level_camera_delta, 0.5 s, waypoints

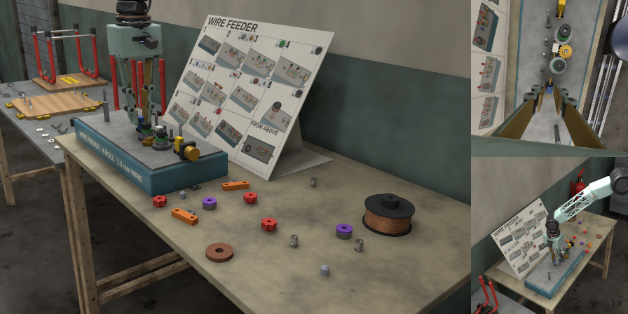R -259 370 1195, 0 100 0, -79 0 -61, 26. Base. Camera 1308, 0 38 92, 100 -1 0

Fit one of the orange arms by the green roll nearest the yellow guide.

R506450484500507500500
